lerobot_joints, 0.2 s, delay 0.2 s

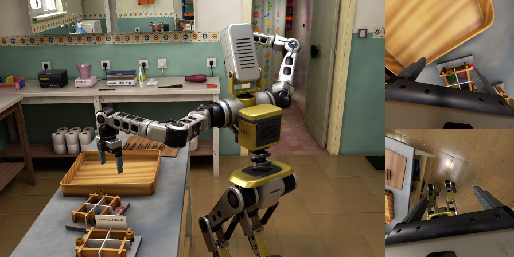R joints 156 38 -121 95 -41 101 -132, 356 -190 364, 0 0 -100, 0 -100 0, 110. L joints 81 132 -74 95 -83 99 -112, 90 637 152, 0 0 -100, -97 -23 0, 110. Torso joints 307. Base. Camera -1295 1078 831, 80 -48 -35, -52 -85 -3
{"right_j1.pos": 155.7, "right_j2.pos": 37.6, "right_j3.pos": -120.9, "right_j4.pos": 95.3, "right_j5.pos": -40.7, "right_j6.pos": 101.4, "right_j7.pos": -131.5, "right_grip.pos": 100, "left_j1.pos": 81.4, "left_j2.pos": 131.9, "left_j3.pos": -74.0, "left_j4.pos": 95.4, "left_j5.pos": -83.2, "left_j6.pos": 98.9, "left_j7.pos": -112.0, "left_grip.pos": 100, "t1.pos": 306.5, "forward.pos": 0.0, "left.pos": 0.0, "turn_left.pos": 0.0}

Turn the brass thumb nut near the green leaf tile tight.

{"done": true}
